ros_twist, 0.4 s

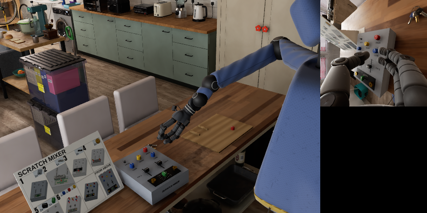R 761 -29 169, 39 62 -68, -1 -73 -68, 21, tips 0 -22 176, 15 21 178, -15 21 178. Base. Camera -265 1044 1087, 62 -64 -45, -74 -68 -5

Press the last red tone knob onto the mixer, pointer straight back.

twist: {linear: {x: -0.044, y: -0.264, z: -0.001}, angular: {x: 0.37, y: 0.02, z: -0.51}}
gripper: {position: 0.021}
thumb: {thumb_x: 0.000, thumb_y: 0.000, thumb_z: 0.000}
index: {index_x: 0.000, index_y: 0.000, index_z: 0.000}
middle: {middle_x: 0.000, middle_y: 0.000, middle_z: 0.000}
cmd_vel: {linear: {x: 0.000, y: 0.000}, angular: {z: 0.000}}
